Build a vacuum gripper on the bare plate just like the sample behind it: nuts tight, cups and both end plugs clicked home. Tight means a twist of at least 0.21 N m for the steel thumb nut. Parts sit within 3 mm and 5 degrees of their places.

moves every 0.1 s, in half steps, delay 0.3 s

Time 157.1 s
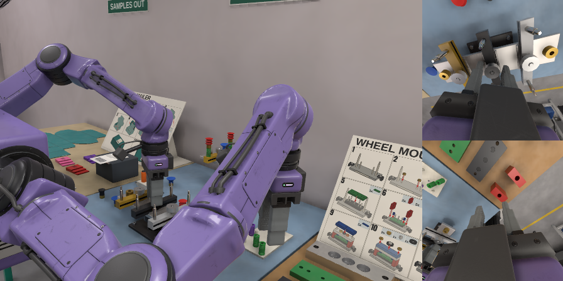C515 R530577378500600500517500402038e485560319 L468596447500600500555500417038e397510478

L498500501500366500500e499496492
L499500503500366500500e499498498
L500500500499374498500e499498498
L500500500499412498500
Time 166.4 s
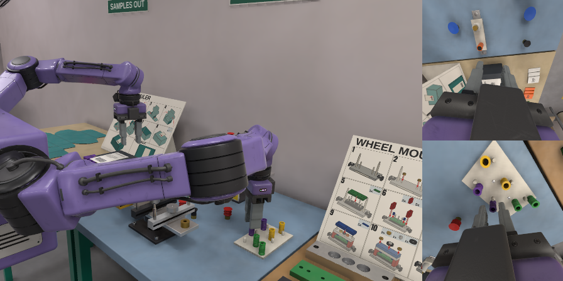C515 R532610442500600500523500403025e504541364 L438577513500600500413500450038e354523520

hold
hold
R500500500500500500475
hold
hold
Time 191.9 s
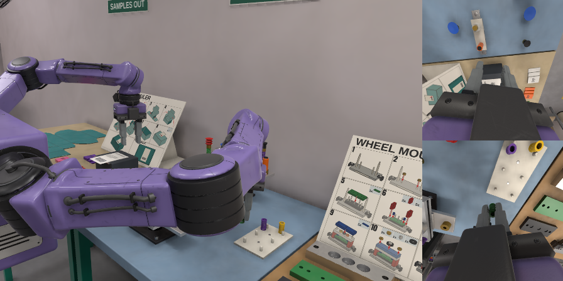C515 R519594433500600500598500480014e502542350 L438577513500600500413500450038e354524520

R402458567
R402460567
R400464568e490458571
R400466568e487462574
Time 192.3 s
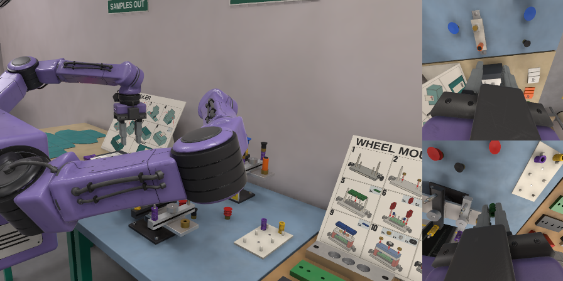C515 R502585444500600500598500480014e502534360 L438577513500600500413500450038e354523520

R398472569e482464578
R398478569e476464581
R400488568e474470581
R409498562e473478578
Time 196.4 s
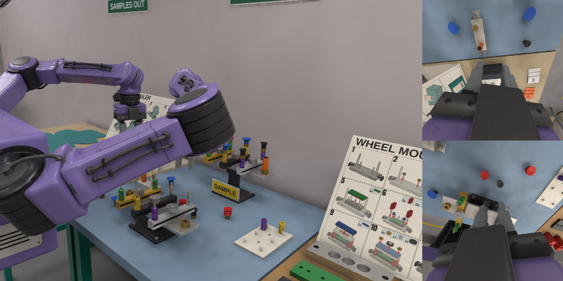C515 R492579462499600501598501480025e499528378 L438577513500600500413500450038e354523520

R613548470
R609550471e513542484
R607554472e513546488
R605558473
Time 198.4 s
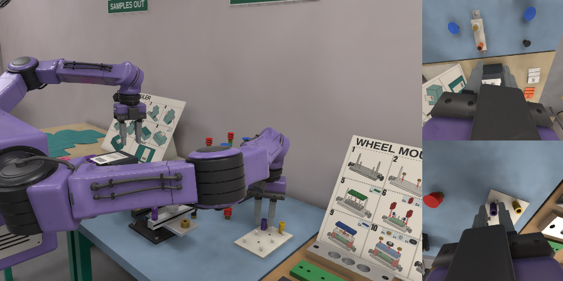C515 R541612450500600500598500479025e505548374 L438577513500600500413500450038e354524520

R498500501500500500475
hold
hold
R500498500
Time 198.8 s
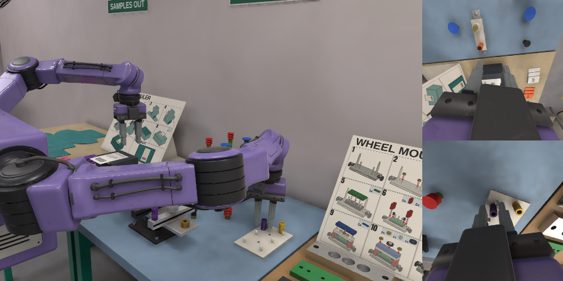C515 R541612450500600500598500479014e505548374 L438577513500600500413500450038e354524520

R500496500e500508496
R496478500
R487458499
R462436496
R433426494
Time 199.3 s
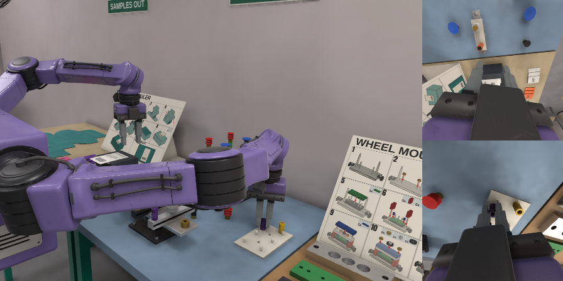C515 R541612450500600501598500479014e505549374 L438577513500600500413500450038e354523520

R411424493
R399428491
R395434490e491470467
R393438491
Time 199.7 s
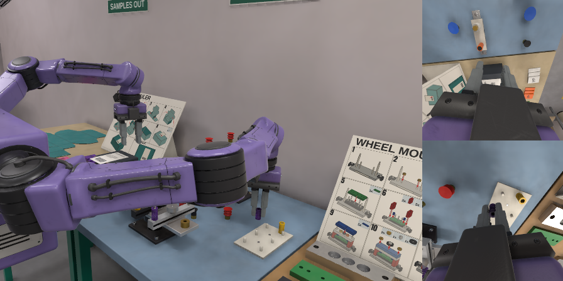C515 R533601449500600501598500479014e504543369 L438577513500600500413500450038e354523520

R391442492
R389444491
R389452491
R395462490e490472496
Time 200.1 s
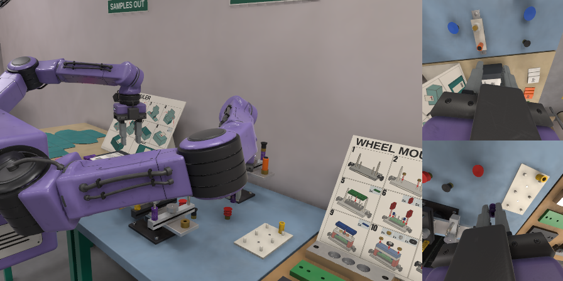C515 R515589447501600501598500479014e503537363 L438577513500600500413500450038e354523520

R417484492e494484500
R444502494498500501500e499496503
R471510499
hold
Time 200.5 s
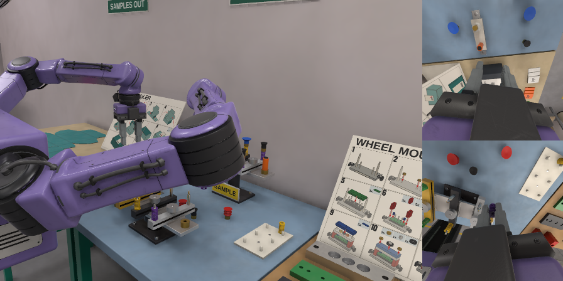C515 R495581446501600501598500479014e501531362 L437577513500600500413500450038e354523520

hold
hold
R497504499
R499508498
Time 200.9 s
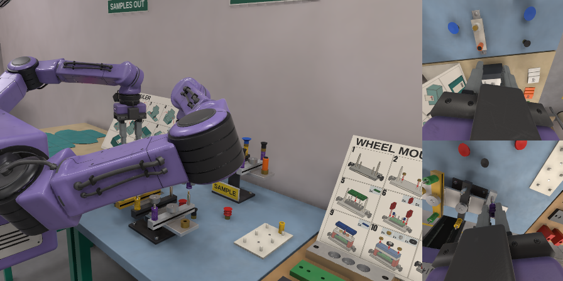C515 R490582445500600500598500479014e501532362 L438577513500600500413500450038e354523520

R499512498
R500516500
R500526500
R500536500
R500540500
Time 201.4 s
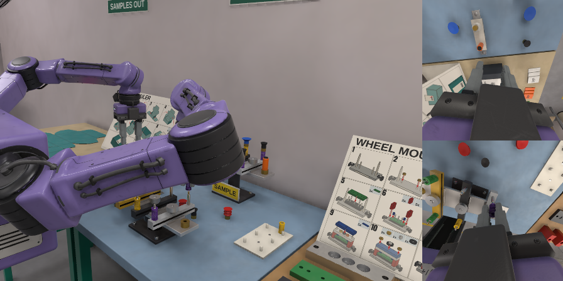C515 R490583445500600500598500479014e501532362 L438577513500600500413500450038e354523520

R500538500
R500532500
R500526500
R500516500
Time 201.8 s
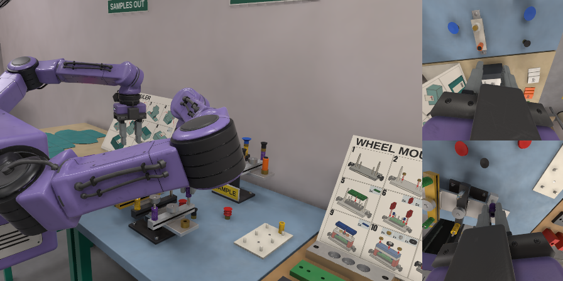C515 R490590445500600500598500479013e502535362 L438577513500600500413500450038e354523520

hold
hold
R498502501500500500512
hold
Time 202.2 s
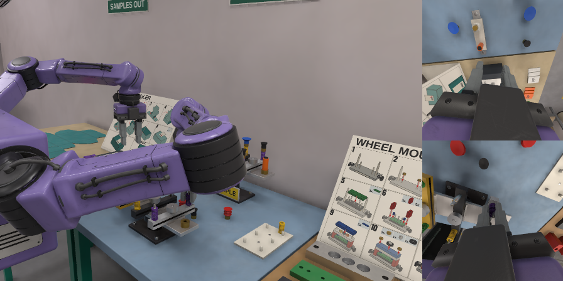C515 R490594445500600500598500479013e502536362 L438577513500600500413500450038e354523520

hold
hold
R499496498
R499476498
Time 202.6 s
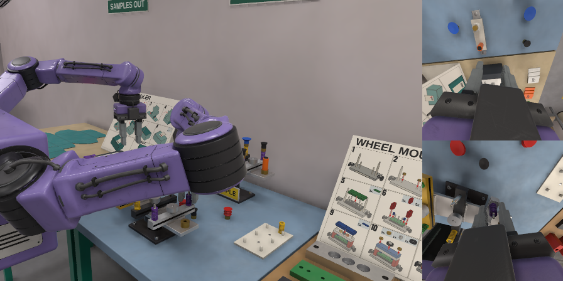C515 R490594445500600500598500479025e502536362 L438577513500600500413500450038e354523520

R504452499e496488495
R522430500
R546422501
R576436502
R600460501500498500500
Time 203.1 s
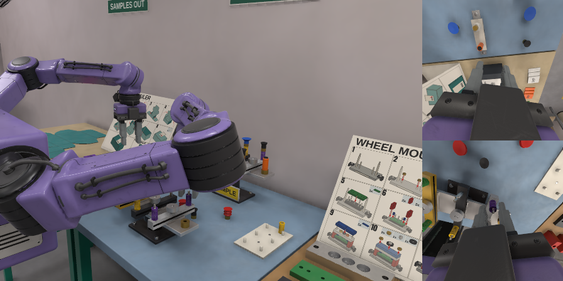C515 R491587445500600500598500479025e502534362 L438577513500600500413500450038e354523520

R617490501e506514509
R620508499e510522513
R620522499500500500500e510524520
R618530500e510526524
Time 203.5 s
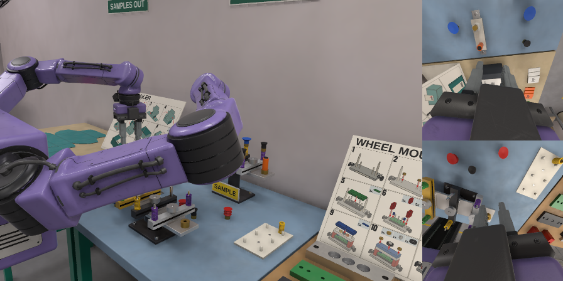C515 R507578446500600500598500480025e501532362 L437577513501600500413500450038e354523520

R615540502e510528530
R613548502e510532535
R608560500
R601570500
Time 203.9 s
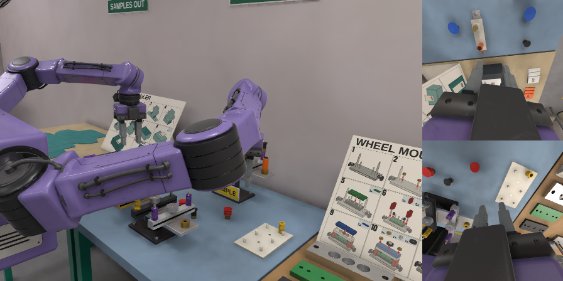C515 R528583446499600500598501480025e503537366 L438577513501600500413500450038e354524520

R586578500
R570582502
R546576501
R524560501
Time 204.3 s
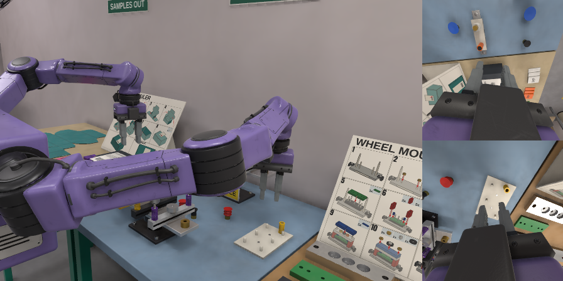C515 R546594446499600500598501480025e504543374 L438577513500600500413500450038e354524520

R509536501
R502516499
hold
hold
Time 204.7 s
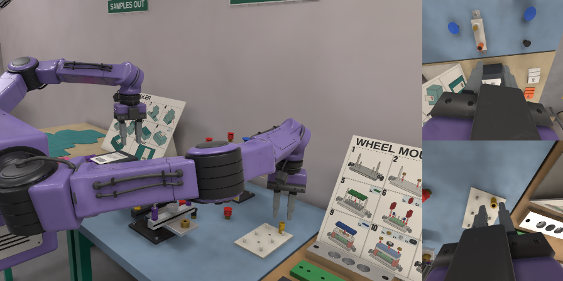C515 R552606446499600500598501480025e505547377 L438577513500600500413500450038e354524520

hold
R500516500
R500528500e501516497
R499536498e504524499
R501530497e501516497
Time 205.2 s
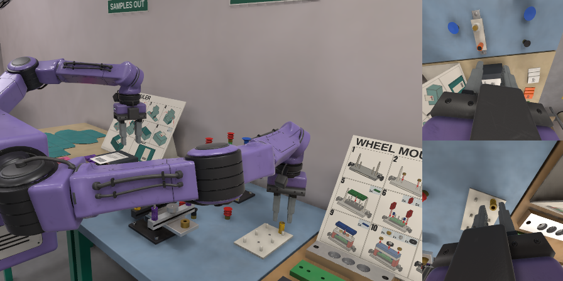C515 R552606446500600500598500480025e505548377 L438577513500600500413500450038e354524520

R499518498e502508499
hold
hold
R500500500
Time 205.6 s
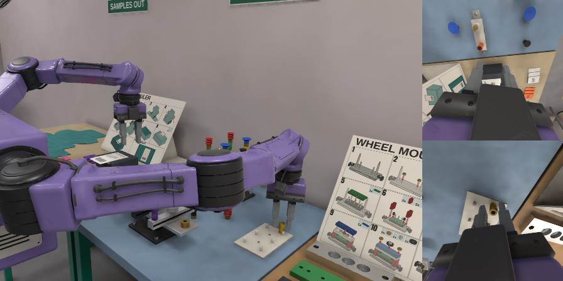C515 R553612446500600500598500480025e505551377 L438577513500600500413500450038e354524520

hold
R500500500500500500475
hold
hold
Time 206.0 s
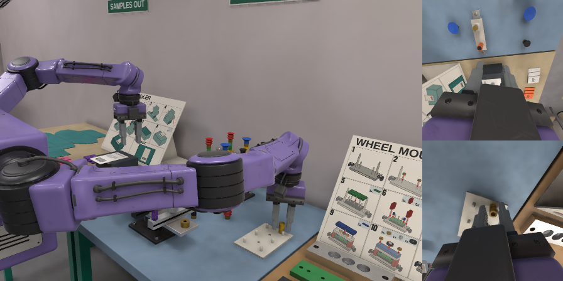C515 R553612446500600500598500480025e505551377 L438577513500600500413500450038e354524520

R500500500
R500496500
R496478501
R488454503
R462434507
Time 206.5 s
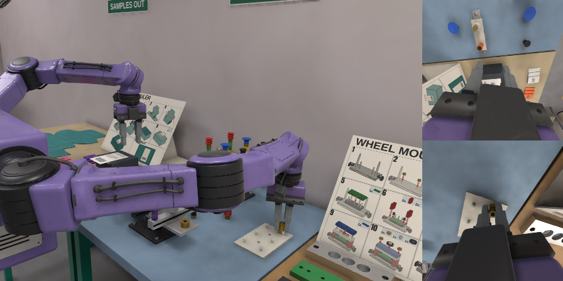C515 R552612446500600500598500480014e505551377 L438577513500600500413500450038e354524520

R433428510
R406430514e497468467
R394438514
R388444517
